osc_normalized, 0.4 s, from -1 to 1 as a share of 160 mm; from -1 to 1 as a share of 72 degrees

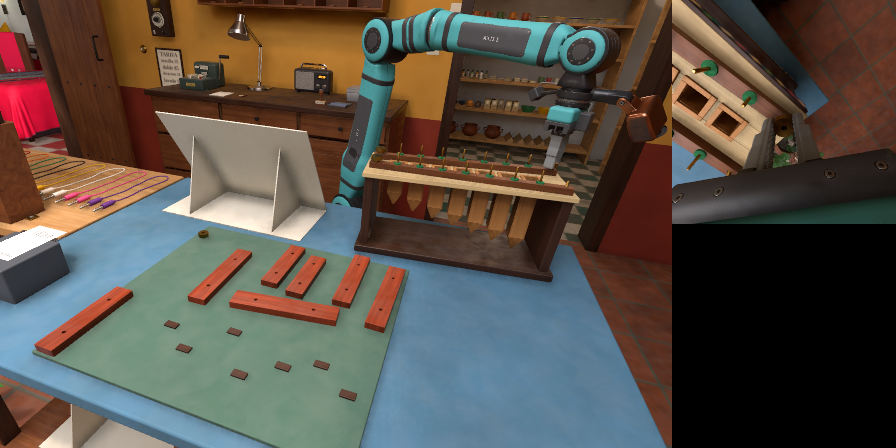R 544 417 1010, 0 0 -100, -71 71 0, 22. Base. Camera 1351 -55 1248, -88 -1 -47, -3 100 4

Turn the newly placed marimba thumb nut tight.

[0.006, 0.000, -0.001, 0.002, 0.000, -0.640, 0.70, 0.000, 0.000, 0.000]
